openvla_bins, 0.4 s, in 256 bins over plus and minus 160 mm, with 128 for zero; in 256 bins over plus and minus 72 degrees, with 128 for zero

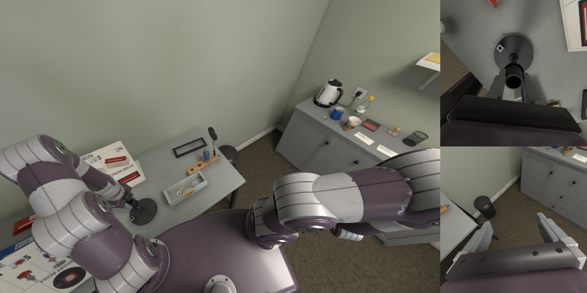R 391 181 628, 19 -19 96, 98 6 -18, 94. L -448 280 733, 0 61 79, 5 -79 61, 35. Base. Camera 919, 0 -61 -79

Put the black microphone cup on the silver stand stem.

128 128 128 128 128 128 255 128 128 128 128 155 162 0 128 128 128
